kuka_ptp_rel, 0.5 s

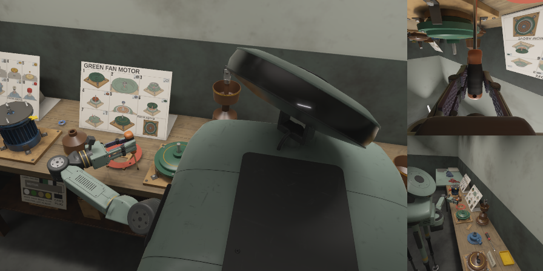R joints -96 67 43 39 47 115 83, 492 516 157, 71 -71 0, 71 71 1, 31. Torso joints 595. Base. Camera -297 66 934, 74 16 -65, 22 -98 1

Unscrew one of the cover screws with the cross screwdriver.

PTP_REL {A1 -3.58, A2 4.49, A3 6.73, A4 7.77, A5 6.22, A6 -2.96, A7 -0.61}
GRIP(27.2)
